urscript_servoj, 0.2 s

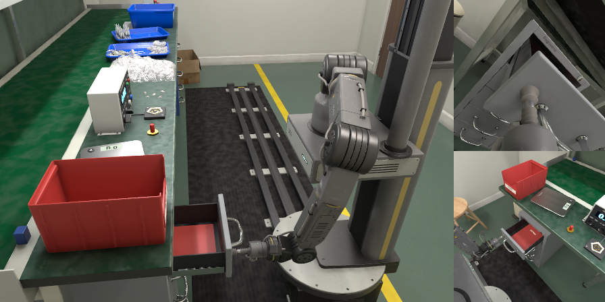R joints -74 93 -11 97 72 -82 -45, 416 269 55, 100 0 0, 0 -53 85, 0. Torso joints 359. Base. Camera 505 952 801, -10 -85 -52, -99 11 0
servoj([-1.2846, 1.6238, -0.1957, 1.7005, 1.2620, -1.4386, -0.7839])
rq_move(255)
set_torso([0.359])
set_base([0.000, 0.000, 0.0000])

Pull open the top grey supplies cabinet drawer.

servoj([-1.3527, 1.6193, -0.1304, 1.7507, 1.3346, -1.4977, -0.7655])
set_torso([0.360])
set_base([0.000, 0.000, 0.0001])
